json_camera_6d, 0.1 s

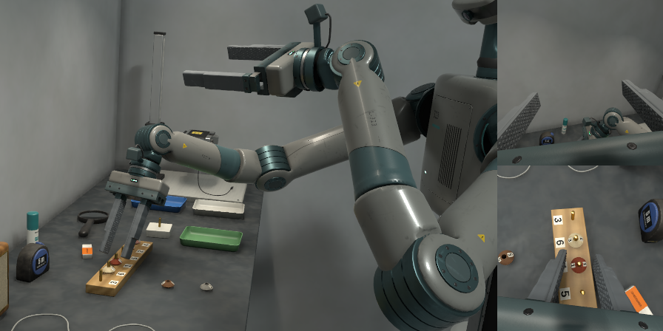R -282 181 1198, -27 92 -28, -93 -17 34, 42. L -59 -174 969, -86 -12 50, 49 -45 74, 128. Camera 523, 9 -97 -22
{"right": {"position": [-0.282, 0.181, 1.198], "rotation": [-0.264, -0.349, -0.899, -0.926, -0.170, 0.338], "gripper": 0.042}, "left": {"position": [-0.059, -0.174, 0.969], "rotation": [-0.135, -0.882, -0.451, 0.494, -0.455, 0.741], "gripper": 0.128}}

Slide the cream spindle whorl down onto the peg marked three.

{"right": {"position": [-0.283, 0.159, 1.176], "rotation": [-0.264, -0.350, -0.899, -0.926, -0.170, 0.338], "gripper": 0.042}, "left": {"position": [-0.059, -0.174, 0.969], "rotation": [-0.134, -0.883, -0.450, 0.494, -0.453, 0.742], "gripper": 0.128}}
